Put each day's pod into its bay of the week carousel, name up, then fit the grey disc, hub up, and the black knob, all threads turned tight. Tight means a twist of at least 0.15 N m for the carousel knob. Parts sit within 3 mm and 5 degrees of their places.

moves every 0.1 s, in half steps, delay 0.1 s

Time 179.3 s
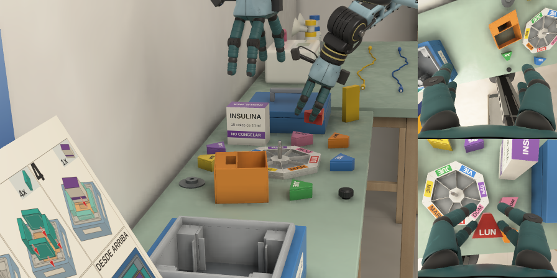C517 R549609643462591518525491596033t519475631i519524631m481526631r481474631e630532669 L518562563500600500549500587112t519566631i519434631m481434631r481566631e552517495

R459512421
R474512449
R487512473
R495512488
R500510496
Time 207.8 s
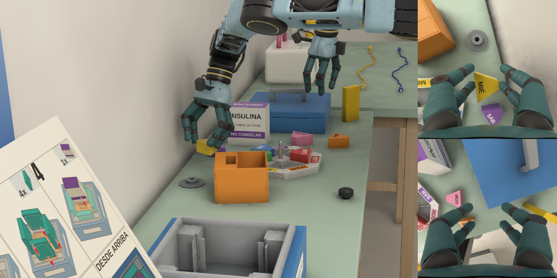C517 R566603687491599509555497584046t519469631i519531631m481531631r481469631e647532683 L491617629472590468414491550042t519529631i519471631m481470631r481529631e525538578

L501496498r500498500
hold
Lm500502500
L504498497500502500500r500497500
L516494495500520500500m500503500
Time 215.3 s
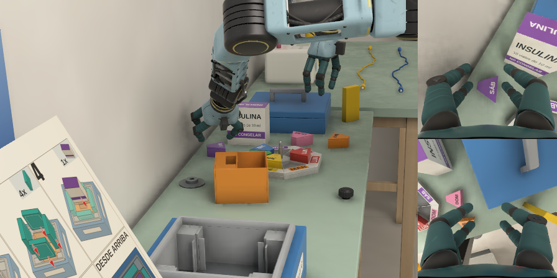C517 R566603687491599509555497584046t519469631i519531631m481531631r481469631e647532683 L498623656485568571598502519054t519535631i519465631m481465631r481535631e515544552

L503524499t500491499i500513498m500513498r500487498
L503514499t500497500i500503500m500503500r500497500
Lt500487498i500519496m500519496r500481496
Lt500502501i500497501m500497501r500503501
hold
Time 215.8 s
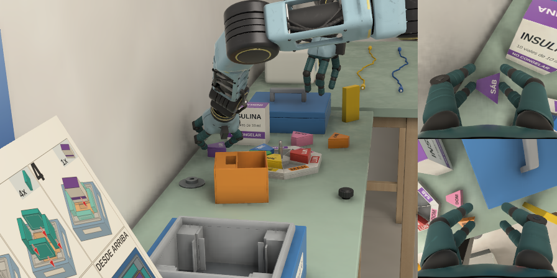C517 R566603687491599509555497584046t519469631i519531631m481531631r481469631e647532683 L498626656485568572598502519032t519526630i519477630m481472630r481528630e516547552

Lt500503501i500494501m500498501r500501501
Lm500501501
Lm500502500r500498500
L504492497
L504482497
L504462497
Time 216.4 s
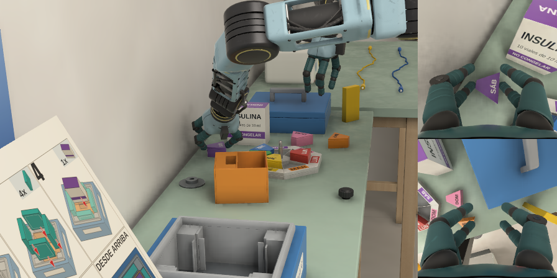C517 R566603687491599509555497584046t519469631i519531631m481531631r481469631e647532683 L498626656485568572598502519041t519529631i519471631m481470631r481530631e516547552

L503444499m500501500
L503440499r500498500
L503446499
L504462500
Lm500502500r500498500
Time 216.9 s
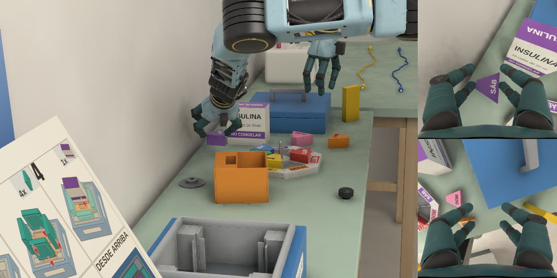C517 R566603687491599509555497584046t519469631i519531631m481531631r481469631e647532683 L497616656484568572598502519041t519529631i519471631m481470631r481529631e515540550

hold
hold
hold
L527498491498478499500
L546492485498454499500m500502499
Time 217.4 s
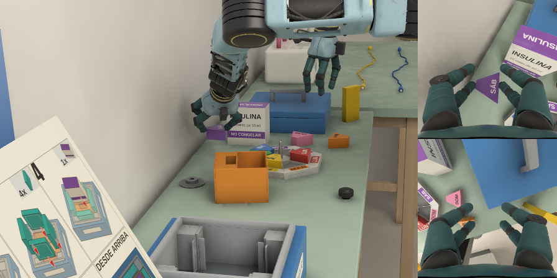C517 R566603687491599509555497584046t519469631i519531631m481531631r481469631e647532683 L498615656484568571598502520041t519529631i519471631m481471631r481529631e515540550

L572484478500422500500r500498499e505556498
L584470475503398504500e512550538
L597464473504382504500r500497499
L604466472504376504500
L610470468504374502500m500503500e555540644
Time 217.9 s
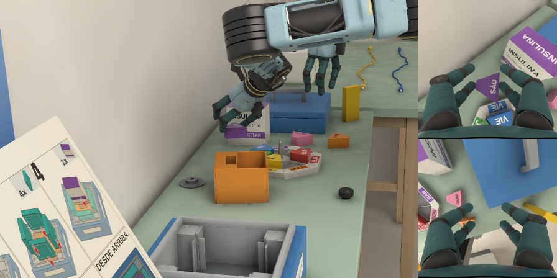C517 R566603687491599509555497584046t519469631i519531631m481531631r481469631e647532683 L511612651450570552573502568041t519529631i519471631m481471631r481529631e517550556

L611474466502376501500e570518659
L604480467499388502500e576496650
L590484472498406504500e574482629
L567490478496430503500r500497500e561484593
L547498483496452503500e546490564
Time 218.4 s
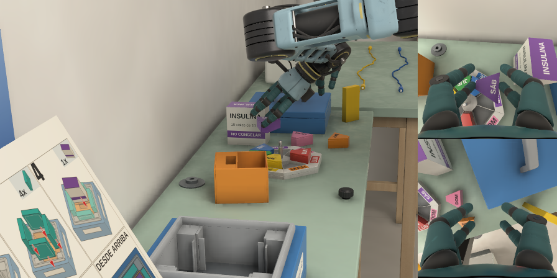C517 R566603687491599509555498584046t519469631i519531631m481531631r481469631e646532683 L529609644428569506509500600041t519529631i519471631m481471631r481529631e529550581

L525504490e529492537
L513510493e518494522
Le508494511
Lm500503500r500497500
L501502498
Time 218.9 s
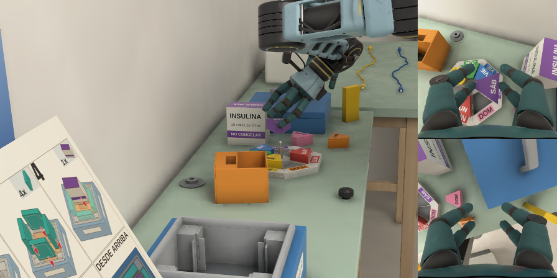C517 R566603687491599509555497584046t519469631i519531631m481531631r481469631e647532683 L533610643427568493493502600041t519529631i519471631m481471631r481529631e532549586

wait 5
L499498497m500504499
hold
Lr500497499
hold
hold
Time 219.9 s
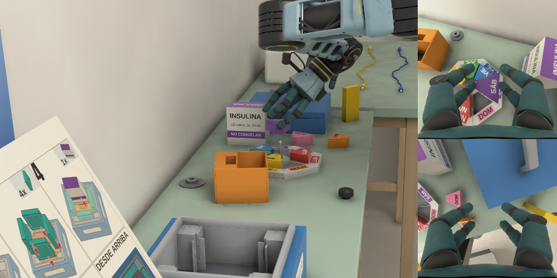C517 R566603687491599509555498584046t519469631i519531631m481531631r481469631e647532683 L533610643427569493493502600041t519529631i519471631m481472631r481529631e532549586

L499516497r500496499e503496504
L500532496503500499500m500503499e508496511
L500546496
L500550496
L501546494
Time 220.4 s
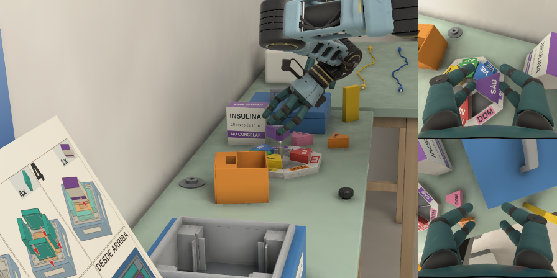C517 R566603687491599509555498584046t519469631i519531631m481531631r481469631e647532683 L533615643427569494493501600041t519529631i519471631m481471631r481529631e533549587

L501540494
L501532494m500503500
L500526496500500500500
L502522496
L501520498t500504500i500496500m500498500r500501500
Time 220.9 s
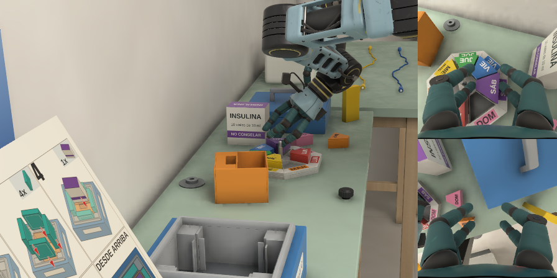C517 R566603687491599509555498584046t519469631i519531631m481531631r481469631e647532683 L533622642428569494492501600041t519529631i519471631m481471631r481529631e535552587

Lr500502500
Lt500504500m500497500r500502500
Lr500503500
L502500496m500498500
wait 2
Lm500498500r500501500
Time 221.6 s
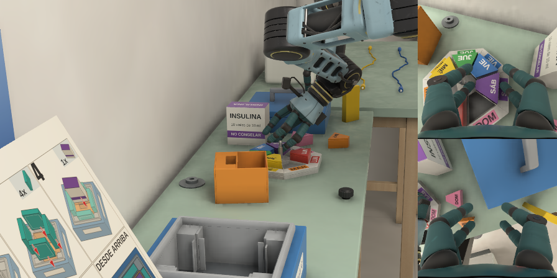C517 R567603687491599509555498584046t519469631i519531631m481531631r481469631e647532683 L533624642428569494493501600049t519533631i519468631m481468631r481532631e535553587

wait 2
R515484510498500499500 L500480500m500497500
R530468524497500496500 L501458503
R551448541494500495500 L500434504
R565438553493500492500 L504422511499504497500t500502500i500497500m500495500r500503500e488452501
R566438556493500492500 L517436533494518486500m500497500e495450506
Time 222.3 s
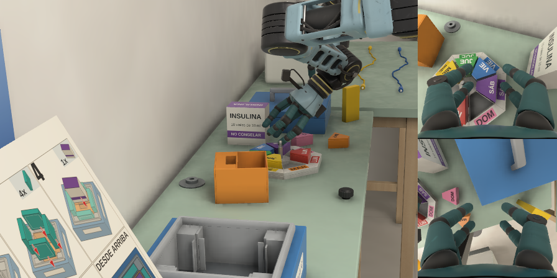C517 R572597692493600507555498584046t519469631i519531631m481531631r481469631e652530685 L533616643428569494493501600050t519533631i519467631m481466631r481533631e534549587

R560448550493500492500 L534460562490538470500m500499500r500502500e502462510
R545464539495500493500 L550484592486558457500
R532480525 L557496609487572451500
R518492513 L555504604492574453500
L548508591497568462500
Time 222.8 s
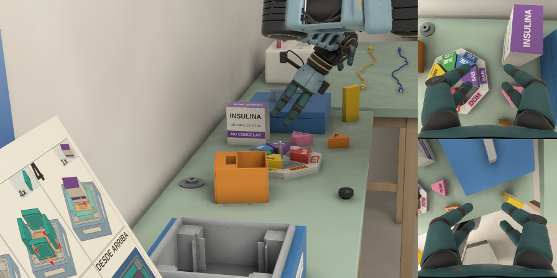C517 R581591700497600503555499584046t519469631i519531631m481531631r481469631e658528686 L541613659448585509528507596054t519535631i519465631m481464631r481535631e535544590

L536510565501552471500
L525512544503536481500
L515514523
L506514510
hold
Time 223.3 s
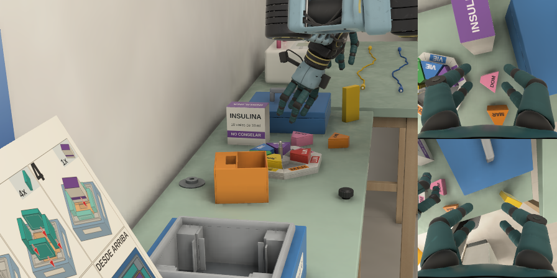C517 R582591700497600503555499584046t519469631i519531631m481531631r481469631e659528686 L547615669463591520550502586054t519535631i519465631m481464631r481535631e536546591

L501506498
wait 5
R500498496
hold
hold
L499514497500502500500
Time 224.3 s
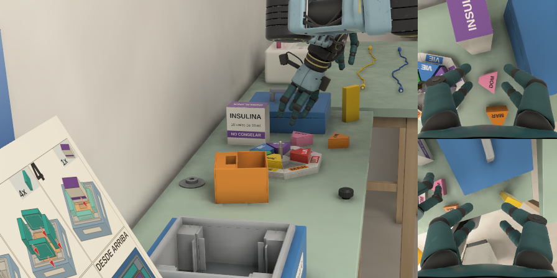C517 R581591700497600503555499584046t519469631i519531631m481531631r481469631e658528686 L547616669463591520551501586054t519535631i519465631m481464631r481535631e536546591

L499532497
L499548497
L501552498
L501546498
L502536496t500497500i500503500m500504500r500497500
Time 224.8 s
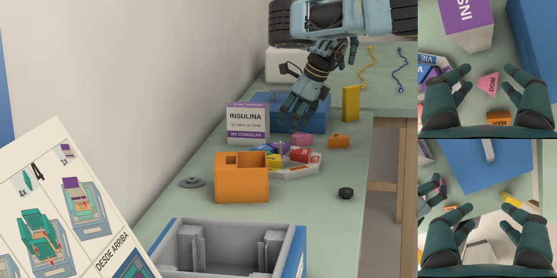C517 R581591700497600503555499584046t519469631i519531631m481531631r481469631e658527686 L547624669463591520552502586054t519535631i519465631m481464631r481535631e538550591

L500524496t500492499i500513499m500513499r500487499
L500514496t500497500i500503500m500504500r500497500
Lt500489498i500516497m500516497r500484497
Lt500502501i500496501m500497501r500503501
Li500496501
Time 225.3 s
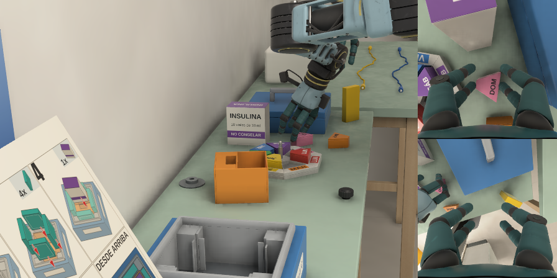C517 R581591700497600503555499584046t519469631i519531631m481531631r481469631e658527686 L547627669463591521552502586034t519526630i519476630m481472631r481528631e539552591

Lt500503501i500495501m500499500r500501500
Lm500501500r500499500
L501494498
L501488498
L501472498m500501500r500499500
L500452496
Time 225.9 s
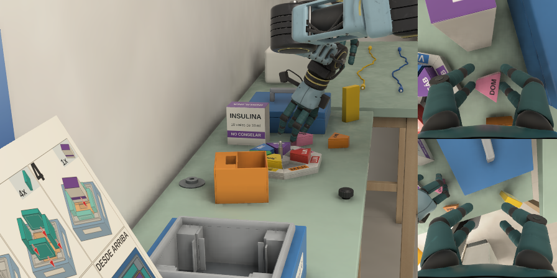C517 R581591700497600503555499584046t519469631i519531631m481531631r481469631e658527686 L547626669463591521552502586042t519529631i519471631m481470631r481530631e538551591

L500442496
L500442496
L499454497m500502500
L501472498r500498500
hold
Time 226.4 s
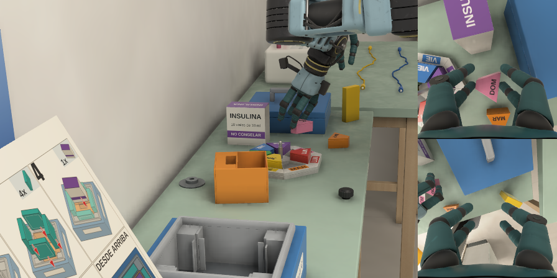C517 R581591700497600503555499584046t519469631i519531631m481531631r481469631e658528686 L547617669463591521552501586042t519529631i519471631m481471631r481530631e536546590

hold
Lm500502499
hold
hold
L496490469500508500500r500498499
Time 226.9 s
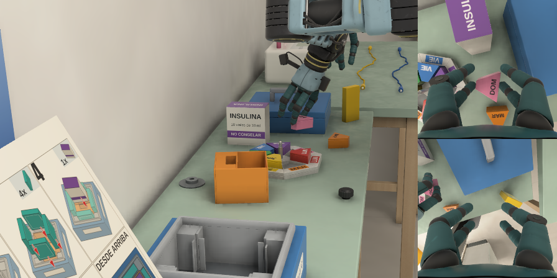C517 R581591700497600503555499584046t519469631i519531631m481531631r481469631e658527686 L547616669463591521552502586042t519529631i519471631m481471631r481529631e536546590

L489480438500516500500
L480470398498526499500m500502500r500497499
L474464373499532497500
L474466368497532496500
L479472382497530496500
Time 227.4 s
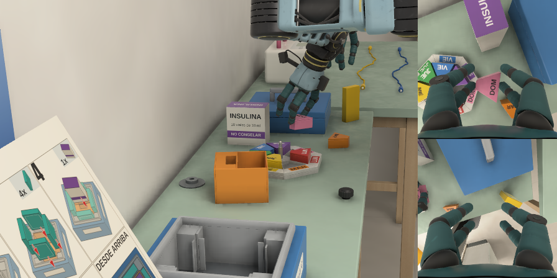C517 R581591700497600503555499584046t519469631i519531631m481531631r481469631e658528686 L544612655466591526563501578042t519529631i519471631m481471631r481529631e523541575

L487484411496522498500
L492496440498516499500m500503500r500497500
L497506467
L497510483
L499508493
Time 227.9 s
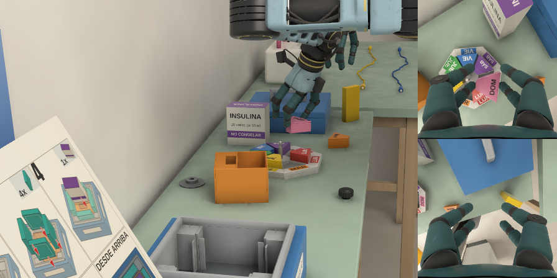C517 R581591700497600503555499584046t519469631i519531631m481531631r481469631e658528686 L542610641471591529572501569042t519529631i519471631m481471631r481529631e518540563

hold
hold
hold
L502516496
L503534499497500501500m500503499
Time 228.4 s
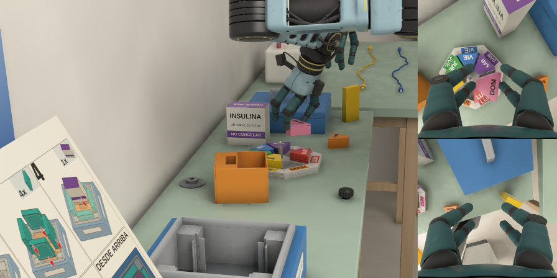C517 R581591700497600503555499584046t519469631i519531631m481531631r481469631e658528686 L542611641471591529572501569042t519529631i519471631m481471631r481529631e518540563

L501548498
L499552497
L500548496
L500540496m500503500
L500532496
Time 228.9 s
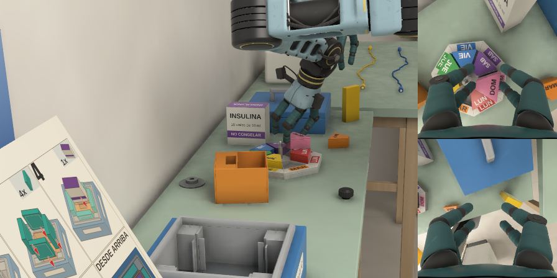C517 R581591700497600503555499584046t519469631i519531631m481531631r481469631e658528686 L542620641471592528572502569042t519529631i519471631m481471631r481529631e519545564

L498526495
L499522497m500504500
L501520498t500504500i500496500m500499500r500501500
Lm500498499r500502500
L501506498m500497499r500503500
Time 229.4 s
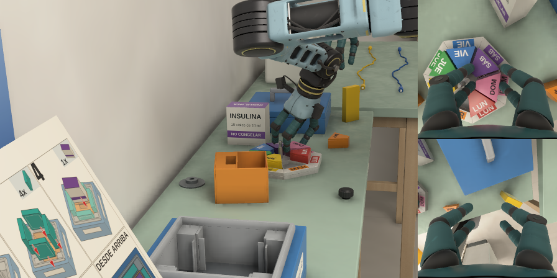C517 R581591700497600503555499584046t519469631i519531631m481531631r481469631e658528686 L541625640471592528572502569047t519532631i519469631m481470631r481530631e519547565

hold
Lm500498500r500502500
Lr500502500
hold
Lm500498500
Lm500498501
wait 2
L503480499m500497500
L504460500m500497500e496474500
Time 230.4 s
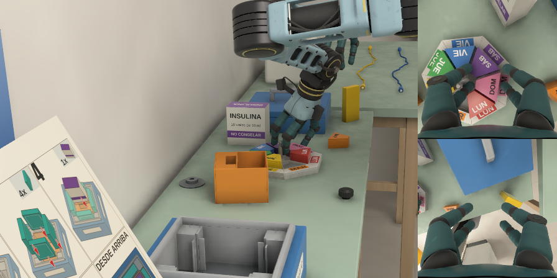C517 R581591700497600503555499584046t519469631i519531631m481531631r481469631e658528686 L541625640471592528572502569049t519533631i519468631m481468631r481533631e519547565

L505434503
L511422505500504500500t500502500i500497500m500495500r500502500
L528436516495526497500m500497500
L550460530490552493500m500499500
L571482545487580491500
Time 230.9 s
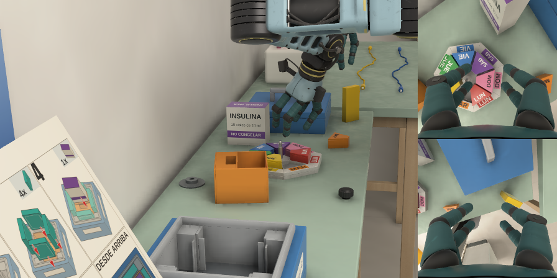C517 R581591700497600503555499584046t519469631i519531631m481531631r481469631e658528686 L544614642473592529576502564053t519534631i519466631m481464631r481534631e518541565

L585492554488596489500m500501500
L591496559494606490500
L595498561498610490500
L596500559507612490500
L594504558512610490500
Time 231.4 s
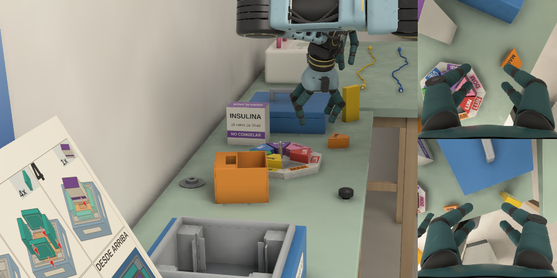C517 R581591700497600503555499584046t519469631i519531631m481531631r481469631e658528686 L560613653498595531600500506054t519535631i519465631m481465631r481535631e522540572

L585506554515598492500
L571506545517582493500
L553508533516560495500
L537510521513540496500
L520512510508522497500
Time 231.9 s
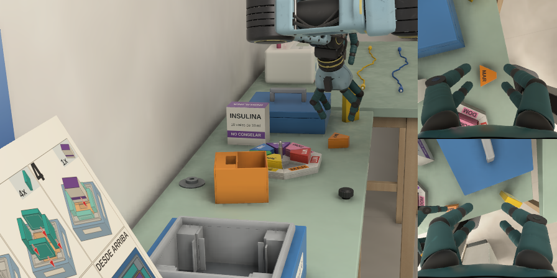C517 R581591700497600503555499584046t519469631i519531631m481531631r481469631e658528686 L576614663523591533585498448054t519535631i519465631m481465631r481535631e527545579

L510512503
L503510499
hold
L501502498
hold
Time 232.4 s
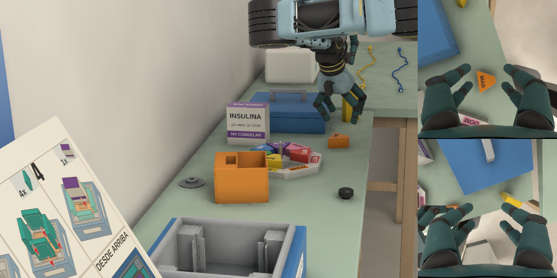C517 R581591700497600503555499584046t519469631i519531631m481531631r481469631e658528686 L577616664525591534583498444054t519535631i519465631m481465631r481535631e527547580

hold
L501516498
L501532498
L501546498
L501552498
L502546496
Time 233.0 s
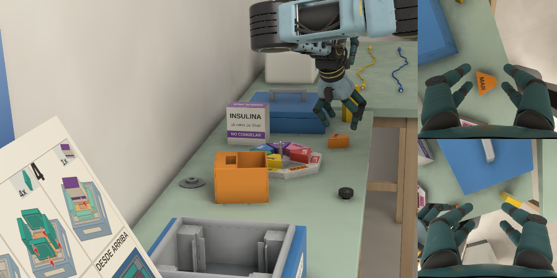C517 R581591700497600503555499584046t519469631i519531631m481531631r481469631e658528686 L577621664525591534583498444054t519535631i519465631m481465631r481535631e528549580

L499536497t500497500i500504500m500504500r500497500
L500524496t500492499i500513499m500513498r500487498
L499514497t500497500i500503500m500503500r500497500
Lt500488498i500518497m500518496r500482496
Lt500502501i500496501m500497501r500503501
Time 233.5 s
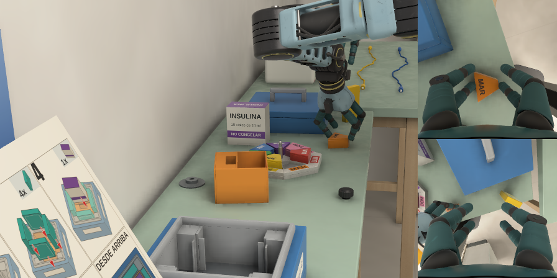C517 R581591700497600503555499584046t519469631i519531631m481531631r481469631e658528686 L577627664525591534583498444042t519530631i519472630m481470631r481529631e529552581

Lr500504501
Lt500503501i500494501m500499501r500502501
Lr500499500
Lm500502500
L502492496
L502482496
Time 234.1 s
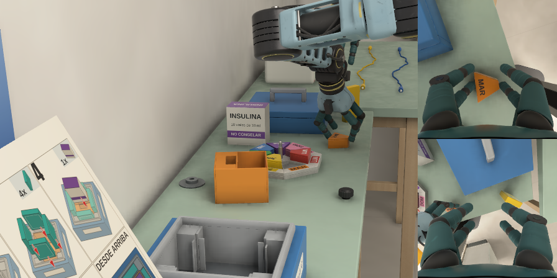C517 R581591700497600503555499584046t519469631i519531631m481531631r481469631e658528686 L577627664525591534583498444041t519529631i519471631m481470632r481530631e529552581

L501462498
L501446498e493468501
L501440498
L501446498
L501462498
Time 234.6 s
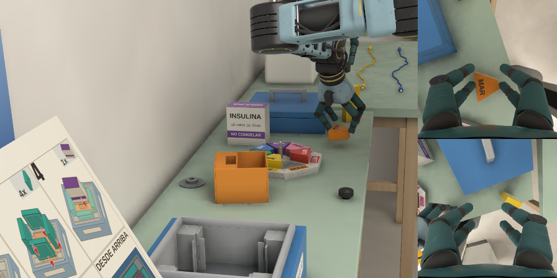C517 R581591700497600503555499584046t519469631i519531631m481531631r481469631e658528686 L577621664525591534583498444041t519528631i519471631m481470632r481530631e528549581

hold
hold
hold
hold
L488496485500478500500
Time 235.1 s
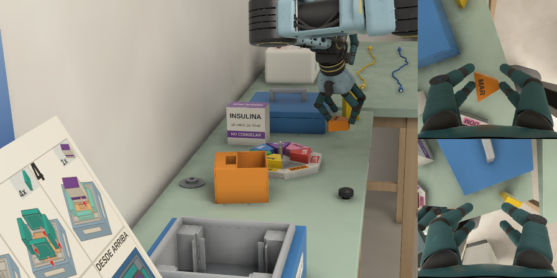C517 R581591700497600503555499584046t519469631i519531631m481531631r481469631e658528686 L577616664525591534583498444041t519528631i519471631m481470632r481530631e527546580

L472492470500454500500
L454488454500422500500
L442486442500400500500
L433484433500386500500
L430484429500378500500
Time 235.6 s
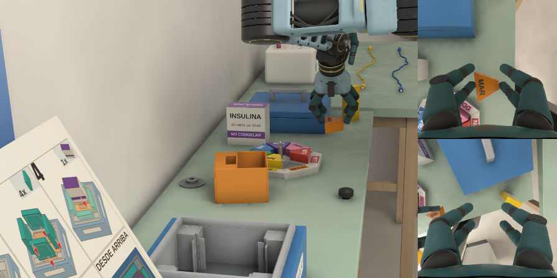C517 R581591700497600503555499584046t519469631i519531631m481531631r481469631e658528686 L570615658510591541598498481041t519528631i519471631m481470632r481530631e524544575

L430484426500376500500
L428484426500374500500m500502499
L429486424499374502500
L428486421499374502500
L430486420499376502500r500498500
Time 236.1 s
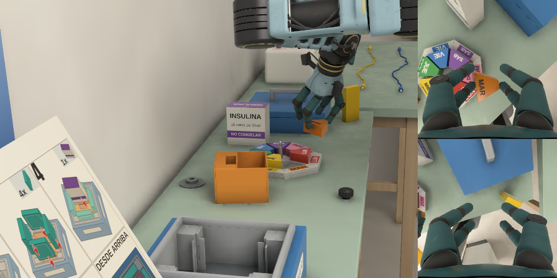C517 R581591700497600503555499584046t519469631i519531631m481531631r481469631e658528686 L555612644478591535581497559041t519528631i519471631m481471631r481530631e520544567

L432486417497376501500
L435488416497376501500
L437490417497376501500e495508484
L444492425497388501500m500502500r500498500
L454496436497406501500
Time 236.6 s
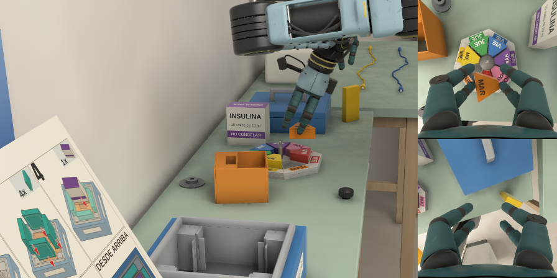C517 R581591700497600503555499584046t519469631i519531631m481531631r481469631e658528686 L542610628460591508512497599041t519528631i519471631m481471631r481530631e519547563

L468500452497430501500r500497499
L480504465497452501500
L490508479
L495510488
Lm500503500
